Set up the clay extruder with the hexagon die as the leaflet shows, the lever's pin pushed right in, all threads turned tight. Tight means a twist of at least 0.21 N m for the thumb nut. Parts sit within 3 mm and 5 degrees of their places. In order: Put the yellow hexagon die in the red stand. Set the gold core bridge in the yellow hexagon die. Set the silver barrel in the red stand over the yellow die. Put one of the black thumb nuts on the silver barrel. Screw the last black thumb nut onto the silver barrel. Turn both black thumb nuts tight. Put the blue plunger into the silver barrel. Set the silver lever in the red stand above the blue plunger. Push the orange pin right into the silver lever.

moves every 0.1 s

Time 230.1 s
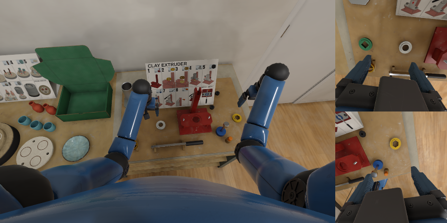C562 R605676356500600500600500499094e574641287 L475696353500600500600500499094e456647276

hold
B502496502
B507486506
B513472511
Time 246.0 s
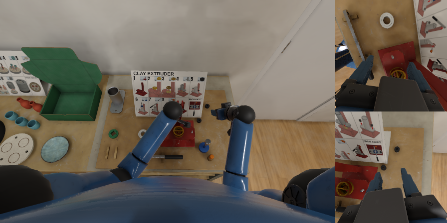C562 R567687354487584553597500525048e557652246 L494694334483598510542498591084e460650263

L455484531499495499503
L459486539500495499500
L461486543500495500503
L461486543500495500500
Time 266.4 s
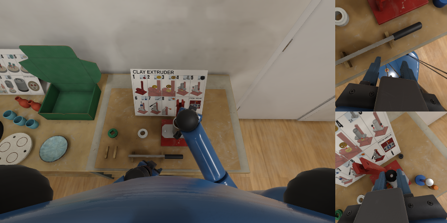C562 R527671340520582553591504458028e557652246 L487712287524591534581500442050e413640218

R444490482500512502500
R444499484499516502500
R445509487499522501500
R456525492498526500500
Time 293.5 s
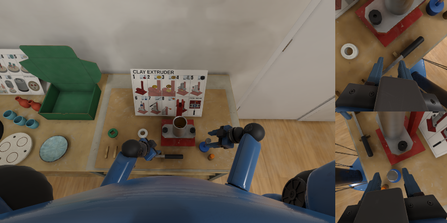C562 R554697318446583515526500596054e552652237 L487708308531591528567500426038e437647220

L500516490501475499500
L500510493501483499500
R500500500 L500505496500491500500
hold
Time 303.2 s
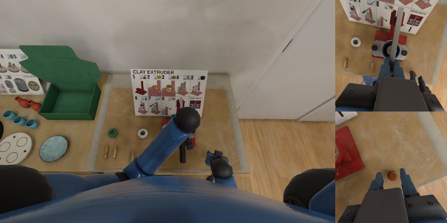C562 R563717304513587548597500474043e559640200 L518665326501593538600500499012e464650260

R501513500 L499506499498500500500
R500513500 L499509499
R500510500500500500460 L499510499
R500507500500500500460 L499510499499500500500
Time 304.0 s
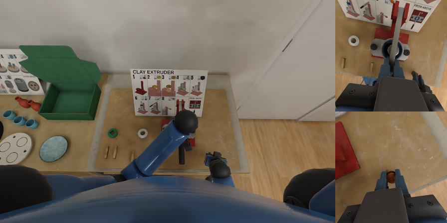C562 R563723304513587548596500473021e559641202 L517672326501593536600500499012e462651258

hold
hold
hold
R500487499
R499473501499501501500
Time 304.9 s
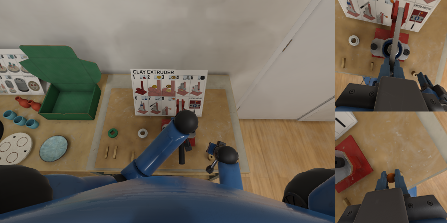C562 R561709310506593537592509462020e555645212 L517671327501593536600500499012e462651259

R490473538481519525500
R489473540481520526500
R487473543481520526500
R484474544482519526500
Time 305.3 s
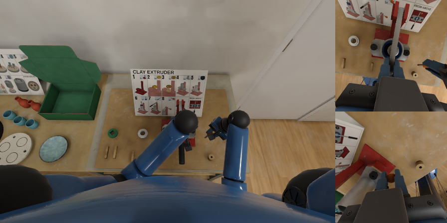C562 R556696328473596510566526429020e556652245 L517671326501593536600500499012e462651258

R481474542483519526500
R478475538483520526500
R476474532482520526500
R476474527482519526500
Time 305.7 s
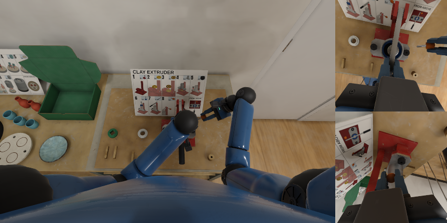C562 R546685345439579499531523408020e562649269 L517671326501593536600500499012e462651258

R477474523482518525500
R478475520483516523500
R481481515487513518500
R485487510491509512500
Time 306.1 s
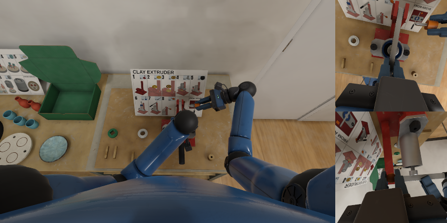C562 R537675354416555499503504400020e565647278 L517672326501593536600500499012e462651258

R492493504496505506500
R497497501
R499500499500500500500
R500500499
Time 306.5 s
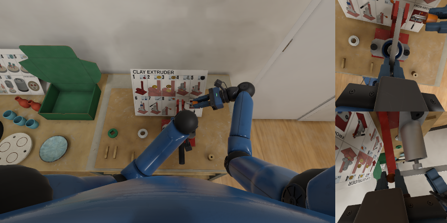C562 R535673356413550501499500400020e565647278 L517671326501593536600500499012e462651258

R500500500
R495500500
R489500500500500499500 L501498500500500500500
R487499499
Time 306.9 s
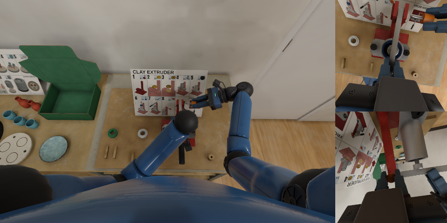C562 R533673356414550501499500400020e564647278 L517671326501593536600500499012e462651258

R488499499
R489500499
R489500500
R487499500
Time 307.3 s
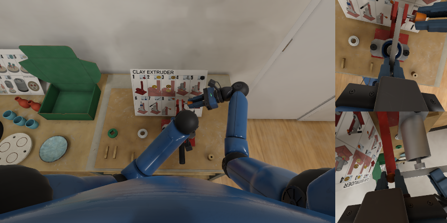C562 R528673356414551501499500400020e562647277 L517671327500593536600500500012e462651259

R486499500
R485499500
R486500500
R492500500
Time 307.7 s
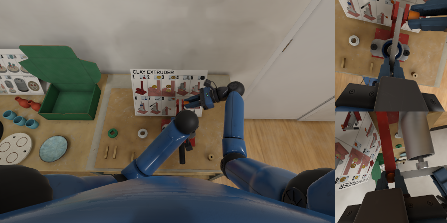C562 R524673356414551501499500400020e561647276 L517671326500593536600500500012e462651259

R499499500
hold
hold
L500500499500501500510
L500500499500501500509
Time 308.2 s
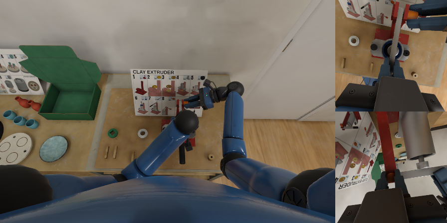C562 R524673356414551501499500400020e561647276 L517671327500593537600500500012e462651258

hold
hold
R500500500500500500510
R500500500500500500509
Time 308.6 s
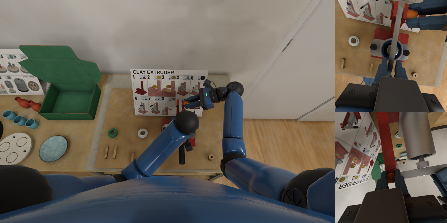C562 R523673356414551501499500400020e561647276 L518671326500593536600500499021e462651259

hold
hold
R502500499500500500507 L500498500500500500508
R513499499 L499488500
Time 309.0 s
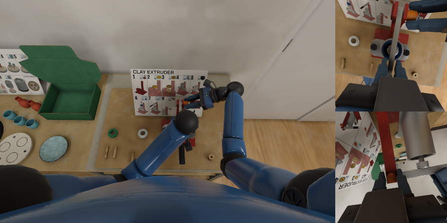C562 R524673356414551501499500400029e561647276 L518671326500593536600500499021e462651259

R525496500500500500523 L495479501501500500516
R525480501 L480478507502502498500
R516462500500500500527 L464482511502504498536
R495453500501501500500 L452490510501505500500
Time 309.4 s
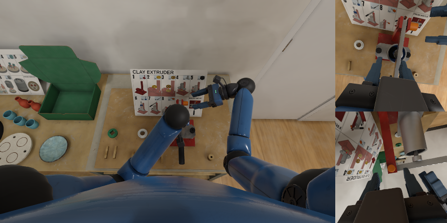C562 R533665356414551501499500400066e564646278 L509663329503592538600498496051e459651258

R476455500 L448497506500504501519
R473464499 L450505499499500502500
R481476499499499500500 L456511492498496502500
R491488499 L468511490499495502500
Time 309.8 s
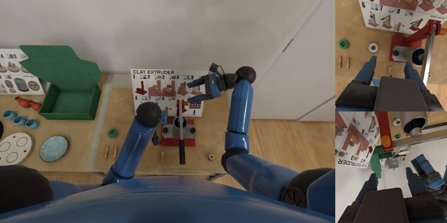C562 R525649356414552502498500400070e563646281 L488664329502593536600499495070e451652251

L481507492500496501500
L492504495500497500500
R501500500
hold
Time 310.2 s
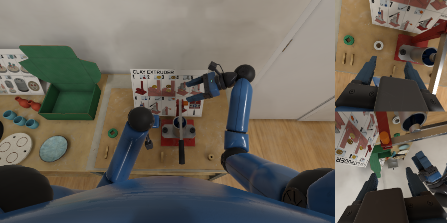C562 R523648356414551501499500400070e562646281 L482666327501593536600500499070e447652246

hold
hold
hold
hold
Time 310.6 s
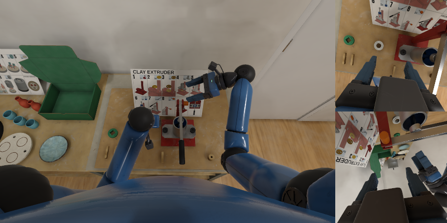C562 R523648356414551501499500400070e562646281 L483666327500593536600500499070e448652246

hold
hold
hold
hold
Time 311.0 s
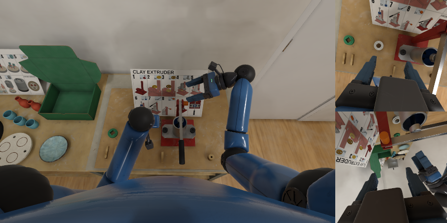C562 R523648356414551501499500400070e562646281 L483666327500593536600500499070e448652246

hold
hold
hold
hold
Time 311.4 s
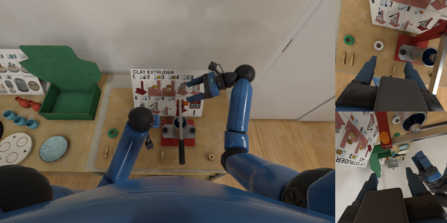C562 R523648356414551501499500400070e562646281 L483666327500593536600500499070e448652246

done
